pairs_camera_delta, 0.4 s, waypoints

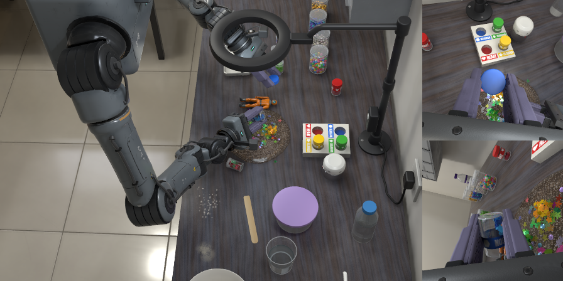R 142 -74 1777, 67 -49 56, 31 87 39, 28. L 171 -176 1706, 67 67 33, -49 73 -47, 31. Base. Camera 1498, -8 -58 -81

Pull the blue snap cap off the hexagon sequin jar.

R: position x=-16 y=+17 z=-7 rotation rx=-18.7 ry=+13.3 rz=-15.2 grip=-28 | L: position x=+0 y=+0 z=+0 grip=-31
